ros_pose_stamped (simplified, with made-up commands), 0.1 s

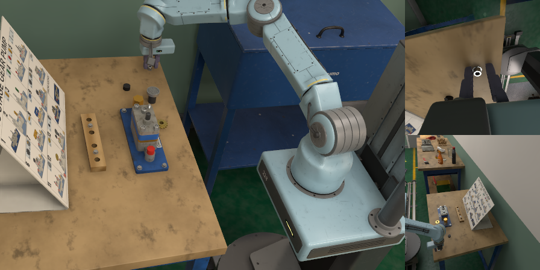R 426 -524 15, 0 0 -100, -100 -3 0, 23. Camera 821 788 1071, -32 -65 -69, -94 28 17
pose: {position: {x: 0.4260, y: -0.5242, z: 0.0152}, orientation: {x: 0.716, y: -0.698, z: 0.000, w: 0.003}}
gripper: {position: 0.0225}

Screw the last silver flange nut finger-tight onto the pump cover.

pose: {position: {x: 0.4260, y: -0.5242, z: 0.0162}, orientation: {x: 0.716, y: -0.698, z: 0.000, w: 0.003}}
gripper: {position: 0.0000}
